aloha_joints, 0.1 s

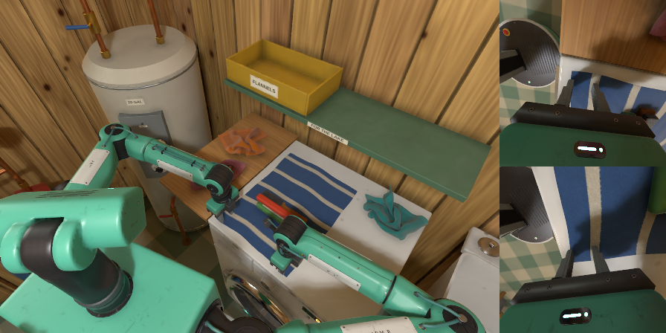R joints 79 61 -92 138 -102 87 4, 378 -237 14, 0 -1 -100, 96 -28 0, 36. L joints 86 23 -95 114 83 -85 -15, 462 21 18, 1 0 -100, 96 -28 1, 36. Torso joints 580. Base. Camera 11 -306 899, 59 29 -75, 41 -91 -3
[1.503, 0.408, -1.666, 1.989, 1.455, -1.485, -0.268, 0.32, 1.385, 1.070, -1.602, 2.417, -1.781, 1.515, 0.071, 0.33, 0.580, 0.000, 0.000, 0.000]

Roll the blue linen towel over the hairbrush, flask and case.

[1.498, 0.407, -1.669, 1.986, 1.450, -1.483, -0.269, 0.32, 1.379, 1.070, -1.605, 2.414, -1.789, 1.511, 0.069, 0.33, 0.579, 0.000, 0.000, 0.000]
